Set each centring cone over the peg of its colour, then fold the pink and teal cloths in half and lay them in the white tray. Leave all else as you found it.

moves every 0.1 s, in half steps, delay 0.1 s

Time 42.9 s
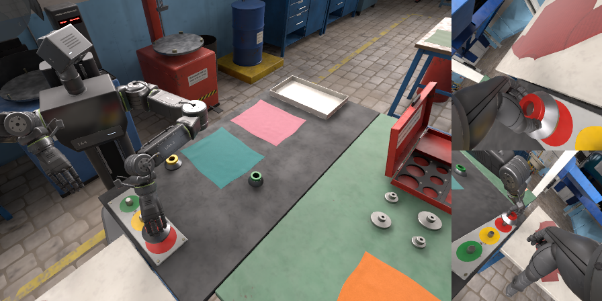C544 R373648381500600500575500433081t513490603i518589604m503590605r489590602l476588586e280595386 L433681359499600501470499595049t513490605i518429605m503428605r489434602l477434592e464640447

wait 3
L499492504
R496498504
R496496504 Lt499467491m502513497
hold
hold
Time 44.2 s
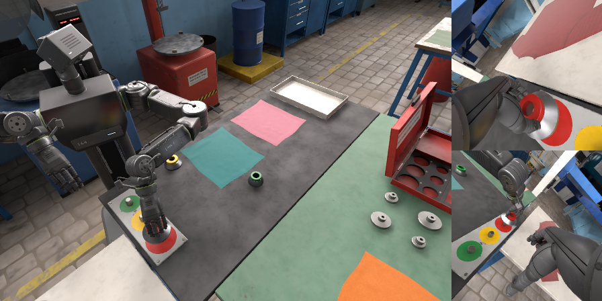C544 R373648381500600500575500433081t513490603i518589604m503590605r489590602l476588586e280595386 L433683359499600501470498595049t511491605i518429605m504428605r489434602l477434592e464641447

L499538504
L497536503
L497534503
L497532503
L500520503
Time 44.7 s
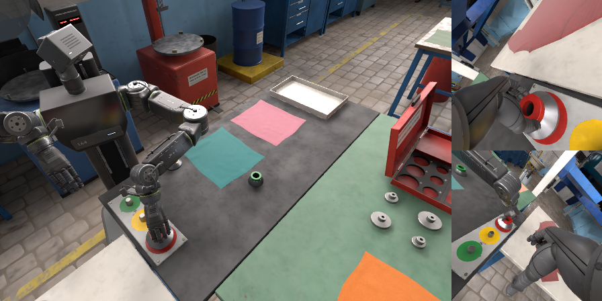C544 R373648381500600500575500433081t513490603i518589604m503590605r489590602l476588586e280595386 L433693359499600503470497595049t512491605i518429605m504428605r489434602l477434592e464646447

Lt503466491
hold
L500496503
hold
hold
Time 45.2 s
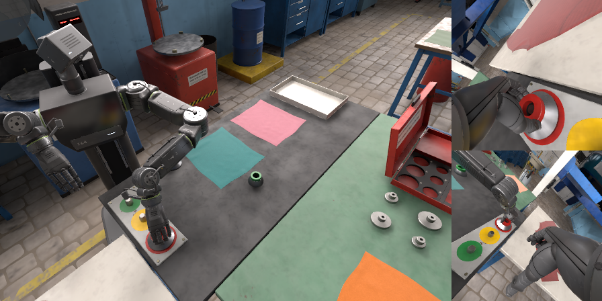C544 R373648381500600500575500433081t513490603i518589604m503590605r489590602l476588586e280595386 L433696359499600502470498595049t512491605i518429605m504429605r490435602l477434592e464648447

L500500503t501482497i499510499m500506499r500502500
Lt499500500i500500501m500500501r500499500
Lt500501500i500499500m500499500l500499500
L500500503501500501500t500501500i500498500m500498500r500498500l500498500
Lt500501500i500498500m500498500r500497500l500497500
Lt500502500i500498500m500497500r500497500l500496500
Lt500510499i500492500m500492500r500490500l500491499
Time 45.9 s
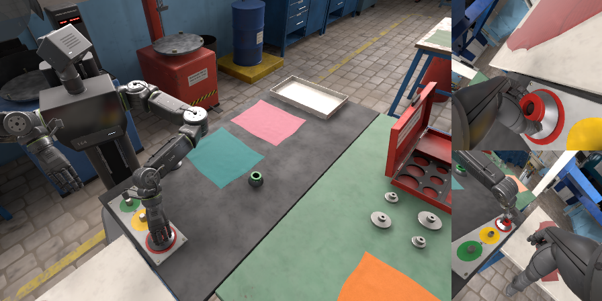C544 R373648381500600500575500433081t513490603i518589604m503590605r489590602l476588586e280595386 L433697359499600502470497595055t513494605i519426606m504426606r489432602l477432592e464648447

Lt500512500i499489500m500489500r500487500l500488498
Lt500508500i499492500m500492500r500488500
Li499499500m500498500
L499498501l500497499
Lt500499500
Lm499501500l500498499
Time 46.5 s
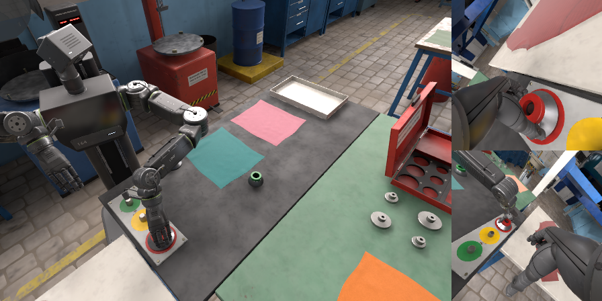C544 R373648382500600500575500433081t513490603i518589604m503590605r489590602l476588586e280595386 L433697359499600503470497595073t513504605i518418606m504417606r489418602l476418589e464648447

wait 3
L499488501e498488496
L499470501
L507444504t500496500i500503500m500504500r500505500l500504502
L522426509
L549424517t500496500m500504500r500505500
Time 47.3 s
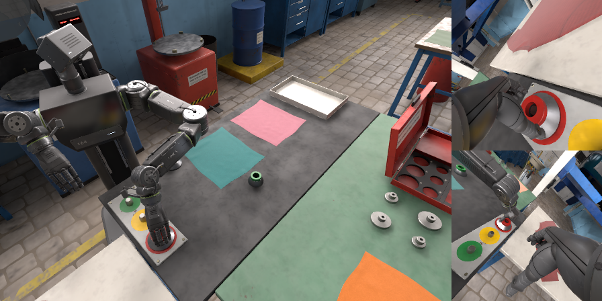C544 R373648381500600500575500433081t513490603i518589604m503590605r489590602l476588586e280595386 L433693359499600503470497595071t513503605i517419606m503418606r489418602l477419590e464646447

L578444524499500499500t500497500i500502500m500504500r500503500
L604466532t500497500i500503500
L615482534497498500500e533494562
L616488535i500502500e529494561
L612490534499498499500t500495500m500502499
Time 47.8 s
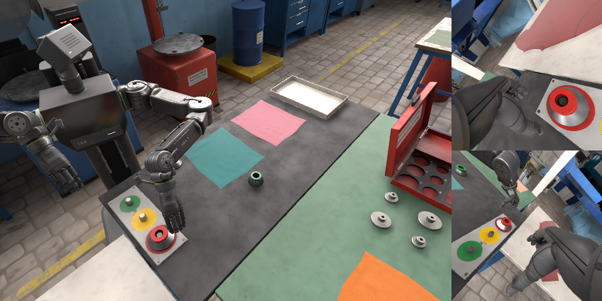C544 R373648382500600500575500433081t513490603i518589604m503590605r489590602l476588586e280595386 L451682364499600501469498595060t513497605i517424606m503424606r489424602l477423591e471641459

L599490530497500497500t500499500i500500499m500501500
L579492523t500497500i500500499m500501500
L553494516t500502500i500501500
L529496510
hold
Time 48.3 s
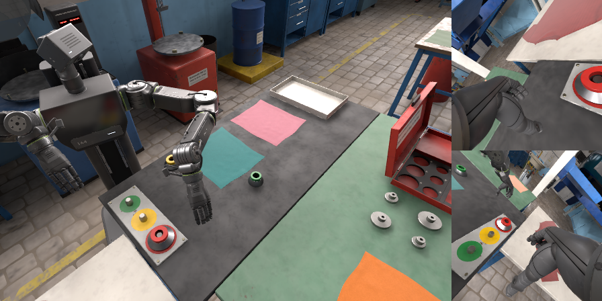C544 R373648382500600500575500433081t513490603i518589604m503590605r489590602l476588586e280594386 L468681369499600500469500595057t513494605i517424605m503425605r489424602l477423591e473642466

Lm500499500
hold
hold
B499503501
B497512503
B494525505
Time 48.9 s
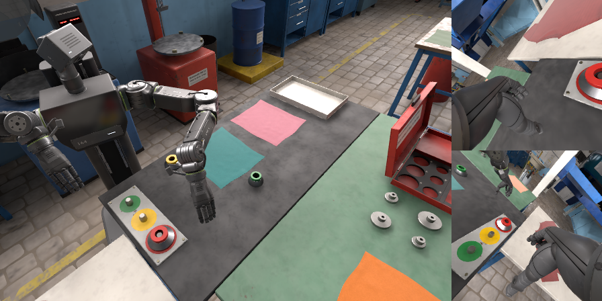C544 R373648382501600500575500433081t513490603i518589604m503590605r489590602l476588586e281594386 L470681370500600500469500595059t513496605i517425606m503425605r489424602l477423591e474642467

B491539508
B488550511
B486558513
B485563514
B484565514
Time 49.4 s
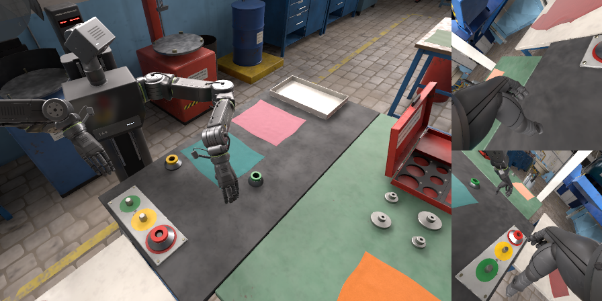C544 R395648399500600500577500436081t513490603i518589604m503590605r489590602l476588586e299594398 L492681390500600500466500594059t513496605i517425606m503425605r489424602l477423591e490642485

L497498500 B485562513
B486557512
B489548511
B491538509
B494525506
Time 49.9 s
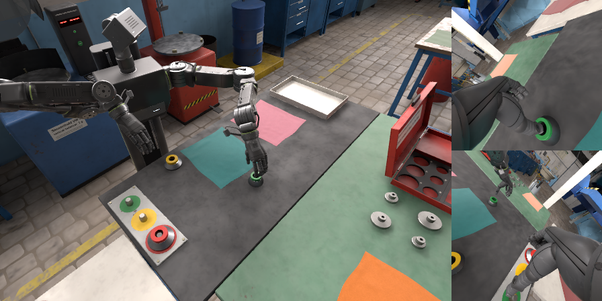C544 R421648422500600500580500440081t513490603i518589604m503590605r489590602l476588586e326594416 L518681417499600500462500592059t513496605i517425606m503425605r489424602l477423591e512642512

hold
hold
hold
hold
hold
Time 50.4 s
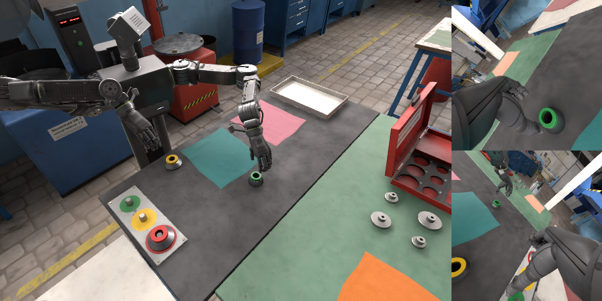C544 R423648424501600500580500440081t513490603i518589604m503590605r489590602l476588586e331595420 L521681420500600500461500592059t513496605i517425606m503425605r489424602l477423591e517642517

hold
hold
hold
hold
hold
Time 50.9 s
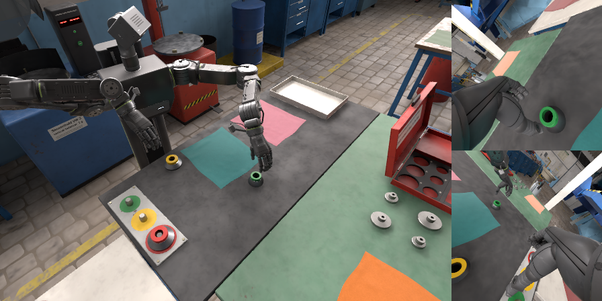C544 R424648425500600500580500440081t513490603i518589604m503590605r489590602l476588586e331594420 L521681421500600500461500592059t513496605i517425606m503425605r489424602l477423591e517642518

hold
L497516503
L494534503
L492556503
L492568503
L494568503
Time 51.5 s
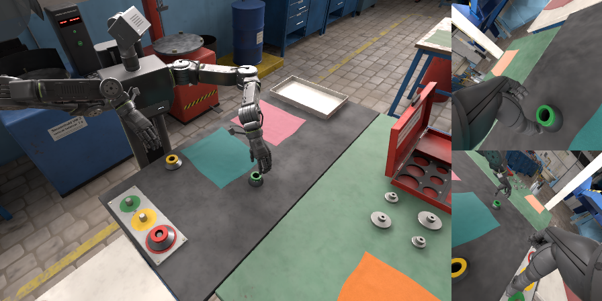C544 R424648425500600500580500440081t513490603i518589604m503590605r489590602l476588586e331594420 L521685421500600500461500592059t513496605i517425606m503425605r489424602l477423591e517643518

L497558503t500499500i500501500m500503500r500503500l500503501
L497546503t500497500i500503500m500505500r500505500l500505501
L499536501r500505500
L499524501t500497500i500503500m500505500r500505500l500504500
Lt500497500i500503500m500505500r500505500l500504500
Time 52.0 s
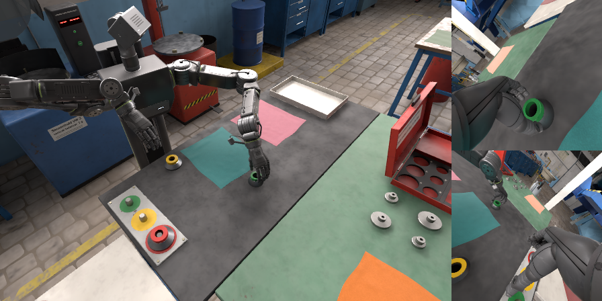C544 R424648425500600500580500440081t513490603i518589604m503590605r489590602l476588586e331594420 L520697421500600500461500592053t513494605i517428606m503429605r490428602l477428592e517649518

Lt500497500i500504500m500505500r500505500l500504500
Lt500497500i500504500m500505500r500505500l500504500
Lt500497500i500504500m500505500r500505500l500504500
Lt500496500i500505500m500506500r500505500l500504500
Lt500496500i500505500m500501500r500505500l500504500
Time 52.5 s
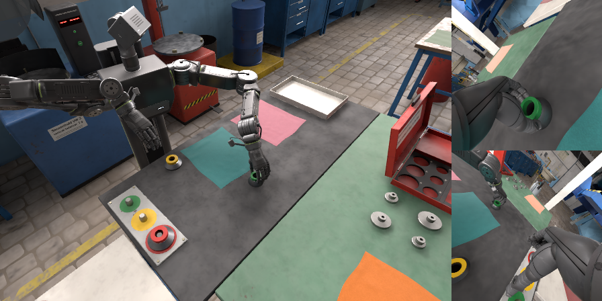C544 R424648425500600500580500440081t513490603i518589604m503590605r489590602l476588586e331594420 L520699421500600500461500592044t513490605i517433606m503435606r490435602l477434592e517649518

Lt500496500i500506500r500505500l500504500
Lt500500499i500501499m500502499l500504500
Lt501488498i500507498m500506498l500503500
Lt502476494i500513497m501509497
Lt502472493i500516497m501510498
R502498491 L496496502
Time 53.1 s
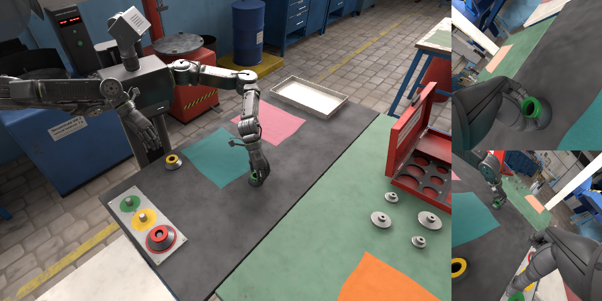C544 R424648424500600500580500440081t513490603i518589604m503590605r489590602l476588586e331594420 L521699421500600500461500592037t513486604i518436605m503437605r490442602l477440592e517649518

R511500473 L497494500t502473493i499517497m500511498r500502500l500502500
R523500445 L497492500i499517496m500511497
R534500420 L497488500r500501500
R543500402e537516477 L497474500
R548500390e546516476 L499452501t502470490i500518495m501512496
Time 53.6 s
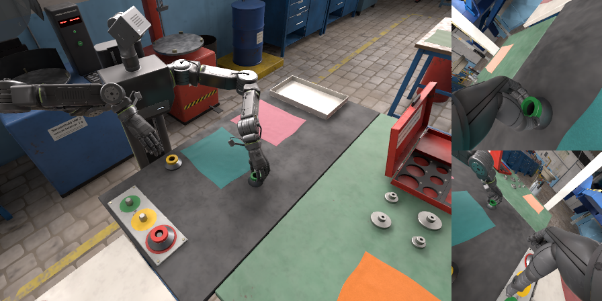C544 R428648415500600501580500440081t513490603i518589604m503590605r489590602l476588586e333596418 L520698421500600500461500592036t513485605i517436605m503437606r490444602l477442592e517649518

R549498386 L489426501500502500500t503469489i500519495
R551498384 L470404497500506500500e501458490
R549498386 L437408489500512500500t503469490
R550500388 L404434481500518500500
R543500402 L377466475500524500500
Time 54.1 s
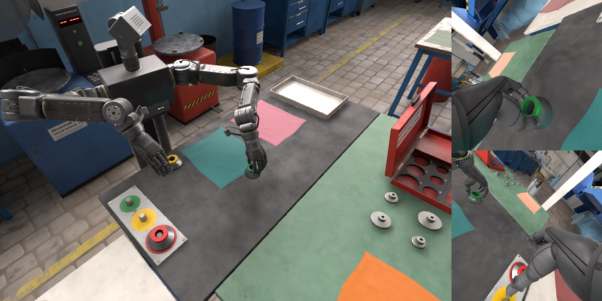C544 R439648392500600501580501440081t513490603i518589604m503590605r489590602l476588586e343600413 L515684420500600500465500594036t513485604i518436605m503437606r490443602l477442592e517644518

R534500420 L363486473500528500500
R523498445 L357494473500528500500e483498444
L357494476500528500500e480496442
L357494476500528500500e475494435
L357494476500530500500e469496429
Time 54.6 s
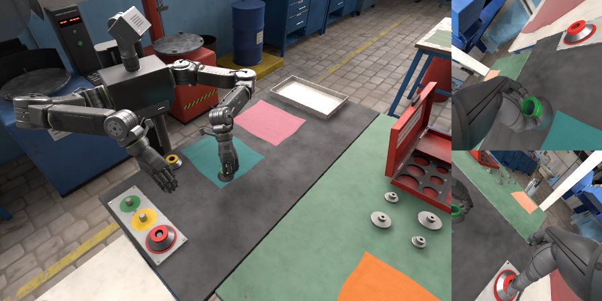C544 R445648378500600501580500440081t513490603i518589604m503590605r489590602l476588586e352604410 L488682414500600500483500598036t513485604i518436605m503437606r490443602l477442592e514642509

L357496473500530500500e464498424
L360494473500528503500e459498423
R499500501 L360494473500528503500
L359494475499528501500
L359494475500528500500
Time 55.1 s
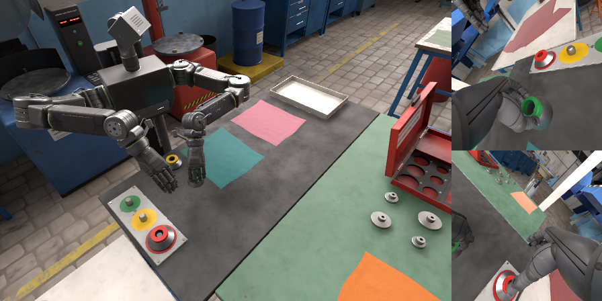C544 R445648378500600500580500440081t513490603i518589604m503590605r489590602l476588586e352604410 L459681409500600500503500600036t513485604i518436605m503437606r490443602l477442592e507641494

L359494475500528500500
L359494475499528501500e429498423
L359494475499530501500e424498426
L360494476499530501500e418496429
L360494476499528501500e413498432
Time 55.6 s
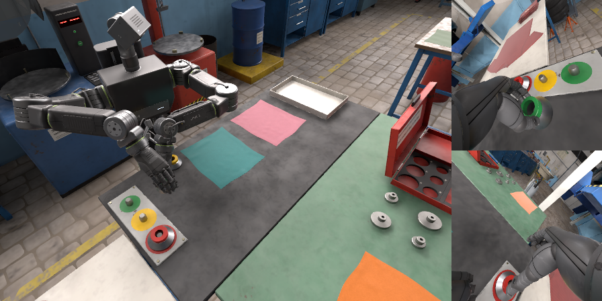C544 R445648378500600500580500440081t513490603i518589604m503590605r489590602l476588586e352604410 L430681403500600501523499597036t513485604i518436605m503437606r490443602l477442592e494641478

L363496476497528500500e407500435
L363496476497526500500e404502443
L379496479497524500500e410502451
L401494484499520501500e423502463
L433494491499514501500
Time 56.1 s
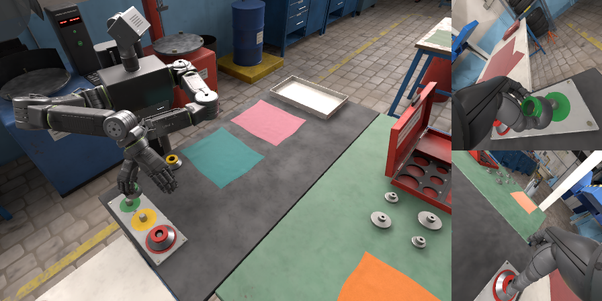C544 R445648378501600500580500440081t513490603i518589604m503590605r489590602l476588586e352604410 L402681398500600501541499591036t513485604i518436605m503437606r490443602l477442592e474641465

L466494496
hold
hold
L500496503
hold
hold
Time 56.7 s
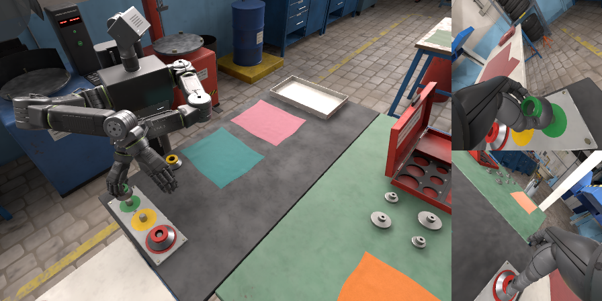C544 R445648378501600500580500440081t513490603i518589604m503590605r489590602l476588586e353604410 L396681397500600500545500589036t513485604i518436605m503437606r490443602l477442592e468641462

hold
R502498504 L503494506
R503498506 L506494505
hold
hold
L500496503
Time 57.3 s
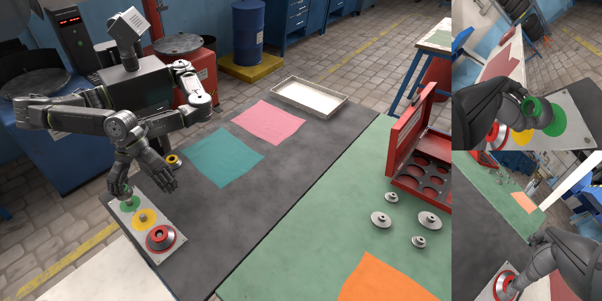C544 R445648378501600500580500440081t513490603i518589604m503590605r489590602l476588586e353604410 L396681397500600500545500589036t513485604i518436605m503437606r490443602l477442592e468641462

hold
hold
L500516503503500500500
L500534503504500498500t504469490i498519495
L500548503
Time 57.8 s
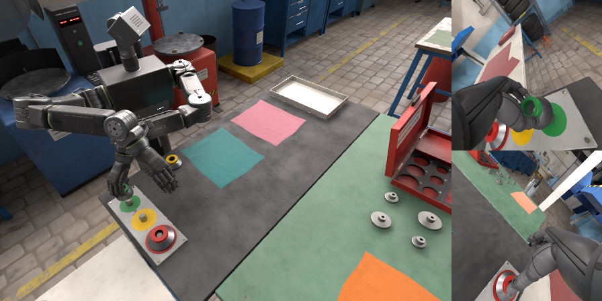C544 R445648378501600500580500440081t513490603i518589604m503590605r489590602l476588586e353604410 L396682397500600501545499589036t513485604i518436605m503437606r490443602l477442592e468642462

R500498503 L500548503
L502542504
L502538504500500500500
L502538504
L500536503
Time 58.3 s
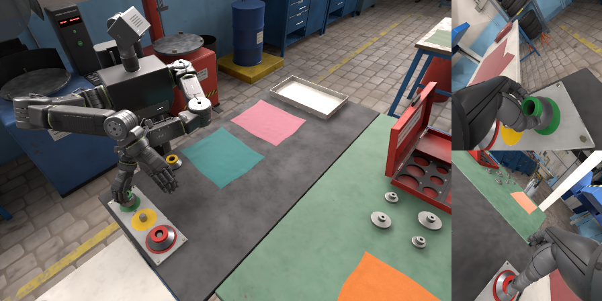C544 R445648378501600500580500440081t513490603i518589604m503590605r489590602l476588586e353604410 L396692397501600502545498589036t515485604i517436605m503437605r490443602l477442592e467647462

L500526503
hold
Lt501469490
hold
hold
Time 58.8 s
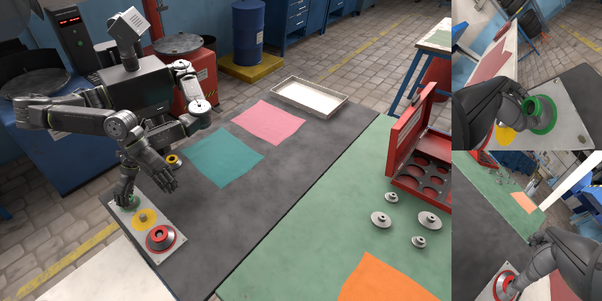C544 R445648378501600500580500440081t513490603i518589604m503590605r489590602l476588586e353604410 L396697397501600502545498589036t515485604i517436605m503437605r490443602l477442592e467650463

L500498503t500483497i500510499m501506499
Lt501500500i500500501m500501500
Lt500501500i500499500m500499500r500499500l500499500
Lt500501500i500498500m500498500r500498500l500498500
Lt500501500i500498500m500498500r500497500l500497500
Lt500502500i500497500m500497500r500496500l500496500
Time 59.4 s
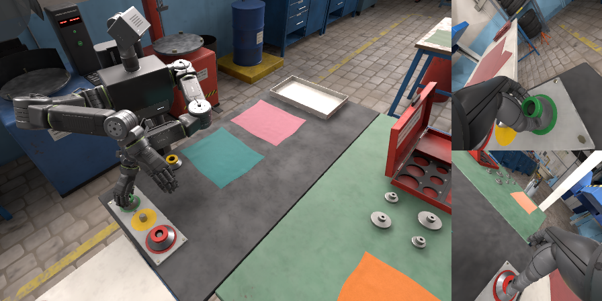C544 R445648378501600500580500440081t513490603i518589604m503590605r489590602l476588586e353604410 L396697397501600502545498589041t515488605i517434606m503435606r490442602l477441592e467650463

Lt499508499i500492499m500492499r500487500l500487500
Lt499510499i500490499m500490499r500485500l500486499
Lt499507500i500493500l501489499
Lt499503500i501498500m501496500r500493500
hold
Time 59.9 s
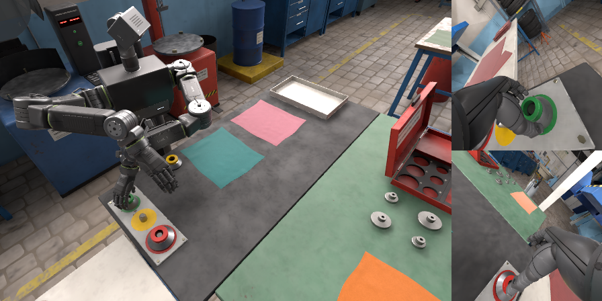C544 R445648378501600500580500440081t513490603i518589604m503590605r489590602l476588586e353604410 L396697397501600502545498589060t514497604i517424605m503425605r490426602l477425591e467650462

hold
Ll500499500
hold
Ll500499500
Ll500499500
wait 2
L500486503
L500462503e500474497
L511438515500502500500
L530422532500504500500
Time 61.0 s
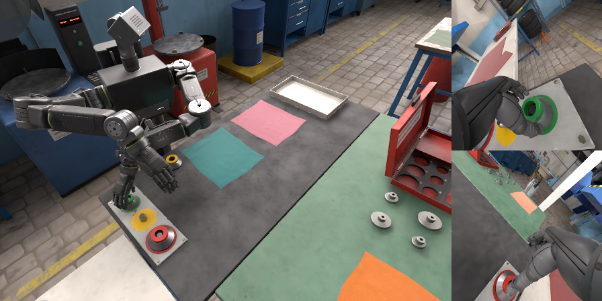C544 R445648378501600500580500440081t513490603i518589604m503590605r489590602l476588586e353604410 L396695397501600502545498589059t513497604i518425605m504425605r489424603l477423591e467649462

L555430558500506500500
L578450578500508500500
R499504516499496501500t500505501i500495501m500494500r500495500l500496502 L598472588500510500500
R495512536499490501500t500508501i500492501r500493500l500495503 L612486585500512500500e616498578
R488526564499480501500t500509502i500496501m500498500e475500501 L622492567500512500500e609500585
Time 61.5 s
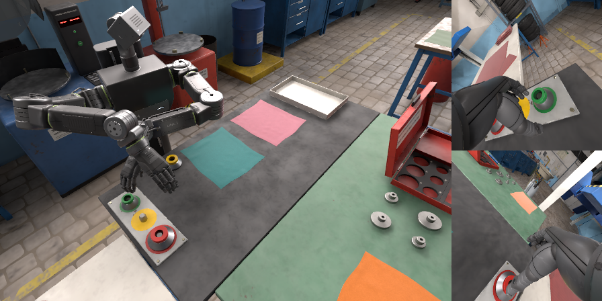C544 R445648378500600500580500440081t513490604i518588605m503589605r489589602l476587586e353604410 L407683407501600501549499587059t513497604i518425605m504425605r489424603l477423591e482643469

R482538592500470500500t500503500i500498500m500499500r500499500l500502499e465504500 L633492544500512500500e597502587
R477548612500462500500t500502500i500498500r500496500l500499501e460508499 L638492520500512500500e581506584
R477552624500458500500t500513501i500492501m500495500l500497501e463514496 L642494498500510500500e565508575
R475556629501456501500t500501500i500499500m500498500r500498500l500499501e470516494 L641494487500510500500
R474558630501454501500t500502500i500499500r500499500l500498501e476516494 L636496480500508500500
